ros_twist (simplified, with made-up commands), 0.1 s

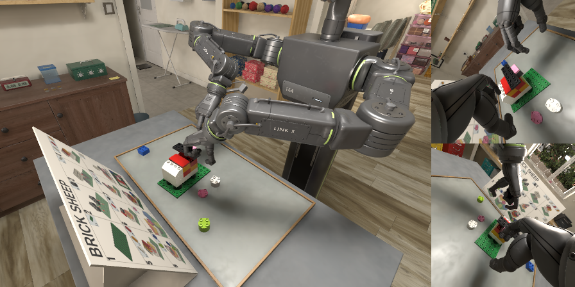R 488 -109 149, 0 0 -100, 97 26 0, 44, tips 13 12 105, 20 67 105, 5 70 105, -9 34 55, -18 33 50. L 603 -11 139, 12 3 -99, -26 97 0, 27, tips 13 -12 91, 13 -67 91, 6 -36 62, -8 -34 55, -18 -33 50. Base. Camera 864 376 535, -52 -62 -59, -77 63 1

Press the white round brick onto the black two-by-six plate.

right_twist: {linear: {x: 0.093, y: 0.156, z: -0.059}, angular: {x: -0.02, y: -0.04, z: 0.17}}
right_gripper: {position: 0.042}
right_thumb: {thumb_x: 0.000, thumb_y: 0.000, thumb_z: 0.000}
right_index: {index_x: 0.000, index_y: 0.000, index_z: 0.000}
right_middle: {middle_x: 0.000, middle_y: 0.000, middle_z: 0.000}
right_ring: {ring_x: 0.000, ring_y: 0.000, ring_z: 0.000}
right_little: {little_x: 0.000, little_y: 0.000, little_z: 0.000}
left_twist: {linear: {x: 0.078, y: 0.133, z: -0.038}, angular: {x: 0.06, y: -0.38, z: -0.50}}
left_gripper: {position: 0.027}
left_thumb: {thumb_x: 0.000, thumb_y: 0.000, thumb_z: 0.000}
left_index: {index_x: 0.000, index_y: 0.000, index_z: 0.000}
left_middle: {middle_x: 0.000, middle_y: 0.000, middle_z: 0.000}
left_ring: {ring_x: 0.000, ring_y: 0.000, ring_z: 0.000}
left_little: {little_x: 0.000, little_y: 0.000, little_z: 0.000}
cmd_vel: {linear: {x: 0.000, y: 0.000}, angular: {z: 0.00}}
